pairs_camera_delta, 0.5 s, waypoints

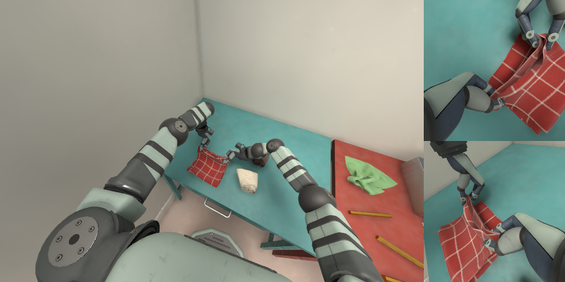R 58 106 739, -76 62 20, -8 -39 92, 0, tips 13 29 104, 17 40 105, 3 37 105, -11 38 103. L -52 51 783, -31 94 17, -49 0 -87, 0, tips 12 -29 105, 14 -41 105, 5 -39 106, -11 -38 102. Base. Head 18 52. Camera 1496, 0 -61 -79

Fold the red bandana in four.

R: position x=+7 y=-4 z=+13 rotation rx=-1.0 ry=-0.7 rz=+0.0 thumb thumb_x=+1 thumb_y=+15 thumb_z=-5 index index_x=-1 index_y=-11 index_z=-5 middle middle_x=+1 middle_y=-4 middle_z=-2 ring ring_x=+0 ring_y=+0 ring_z=+0 | L: position x=+5 y=-1 z=+20 rotation rx=-3.9 ry=-2.4 rz=+0.6 thumb thumb_x=+3 thumb_y=-20 thumb_z=-8 index index_x=+2 index_y=+10 index_z=-4 middle middle_x=-1 middle_y=+6 middle_z=-4 ring ring_x=+0 ring_y=+0 ring_z=+0 | base forward=+0 left=+0 turn_left=+0.0
